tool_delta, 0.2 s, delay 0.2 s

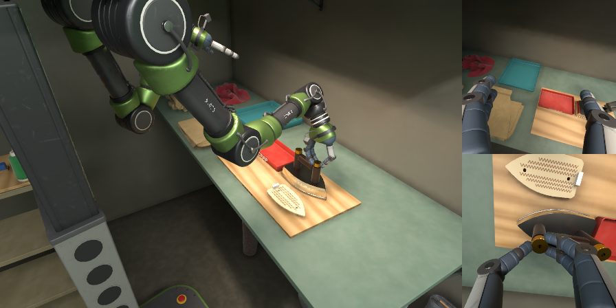R 279 603 850, 0 100 0, -67 0 74, 16, tips 0 -17 145, 12 16 147, -12 15 146. L -44 288 1140, 65 58 50, 61 -1 -79, 126, tips 0 75 145, 12 -74 147, -12 -74 147. Base. Camera 1646, -2 55 84, 100 4 0

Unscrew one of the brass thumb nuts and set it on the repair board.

R499500499500501383485t500510496i500490497m500492497 L500500499500500500500 B500500500
